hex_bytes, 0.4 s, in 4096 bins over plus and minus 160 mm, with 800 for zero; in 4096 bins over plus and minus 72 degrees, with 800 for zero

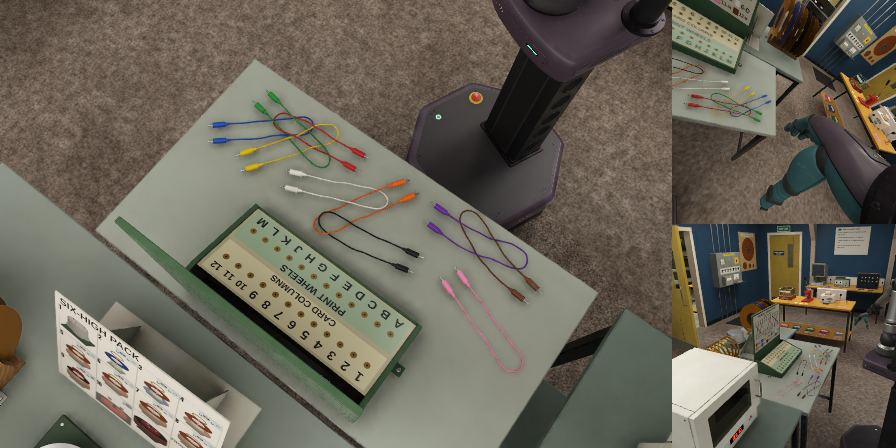R 36 1049 947, 0 100 0, -88 0 -48, 96, tips 15 -12 123, 21 106 124, 4 106 125, -13 107 122, -28 104 102. Base. Camera 2192, -1 95 32, 100 1 0

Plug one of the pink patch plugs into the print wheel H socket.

7F580D807802802800000800800800800800800800800800800800800800800800C4462B96C
